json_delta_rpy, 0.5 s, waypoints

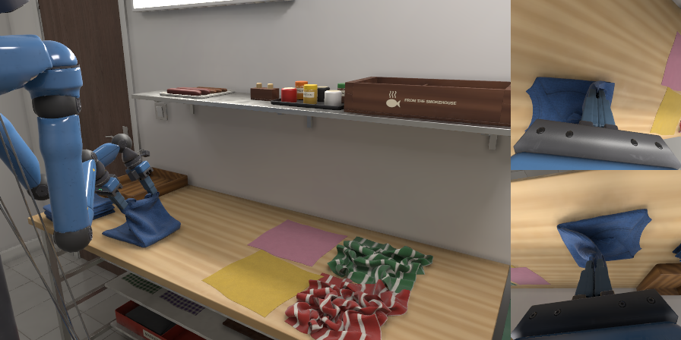R 358 -77 149, 48 -11 -87, 0 99 -12, 7. L 518 -68 149, 27 -33 -90, -2 -94 34, 3. Base. Camera -574 -1257 724, 80 51 -30, 53 -85 -2

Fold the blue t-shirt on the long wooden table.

{"right": {"position": {"x": -3.0, "y": 43.8, "z": -46.1}, "rotation": {"roll": -5.3, "pitch": 3.4, "yaw": -1.4}, "grip": 0.08}, "left": {"position": {"x": -1.6, "y": 43.1, "z": -47.2}, "rotation": {"roll": -4.8, "pitch": 3.2, "yaw": -1.3}, "grip": 0.01}, "base": {"forward": 0.0, "left": 0.2, "turn_left": 0.0}}
